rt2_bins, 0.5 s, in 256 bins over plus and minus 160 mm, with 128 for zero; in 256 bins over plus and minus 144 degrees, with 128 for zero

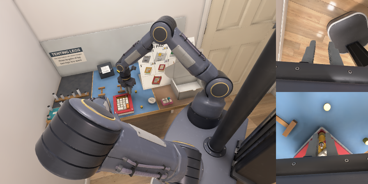R 543 -121 908, -1 0 -100, -100 -5 1, 15. L 383 201 975, 0 0 -100, -50 -87 0, 27. Base. Camera 49 366 1590, 45 -54 -71, -82 -56 -10

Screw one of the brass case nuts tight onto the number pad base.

0 127 128 128 128 128 71 238 128 128 128 128 128 128 192 128 128 128
